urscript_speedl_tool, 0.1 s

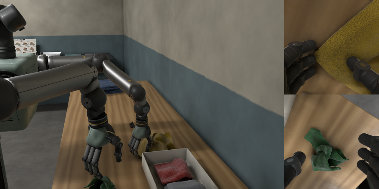R -116 474 764, 13 99 2, -69 10 -72, 79, tips 0 -49 145, 23 47 147, 0 48 147, -23 47 147. L -3 655 1174, 0 100 0, 84 0 54, 46, tips 0 32 145, 23 -31 147, 0 -31 146, -23 -31 147. Base. Camera 674, 0 29 96, 100 0 0

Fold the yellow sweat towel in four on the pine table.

speedl(in_tool([0.000, 0.000, 0.000, 0.00, 0.00, 0.00]), a=5) # right
rq_move(94) # right
set_thumb([0.000, 0.000, 0.000]) # right
set_index([0.000, 0.000, 0.000]) # right
set_middle([0.000, 0.000, 0.000]) # right
set_ring([0.000, 0.000, 0.000]) # right
speedl(in_tool([0.002, 0.005, 0.000, 0.00, 0.00, 0.00]), a=5) # left
rq_move(183) # left
set_thumb([0.000, -0.061, -0.018]) # left
set_index([0.000, 0.030, -0.005]) # left
set_middle([0.000, 0.029, -0.006]) # left
set_ring([0.000, 0.030, -0.005]) # left
set_base([0.000, 0.000, 0.00])
